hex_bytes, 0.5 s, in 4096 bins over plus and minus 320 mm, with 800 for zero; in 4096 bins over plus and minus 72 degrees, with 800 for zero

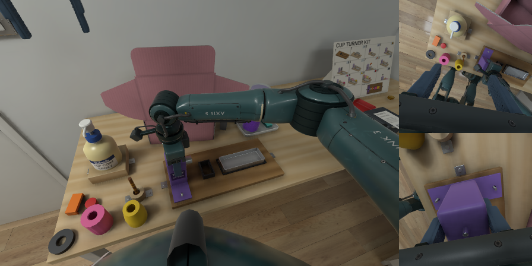R -73 433 308, 1 100 -1, -30 1 95, 56. L -250 75 339, 0 100 0, 91 0 42, 80. Base. Head -3 44. Camera 535, 0 70 72, 100 0 0

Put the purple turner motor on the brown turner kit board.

7FD7FD80D80080080095680080080080080080046E800800800800800
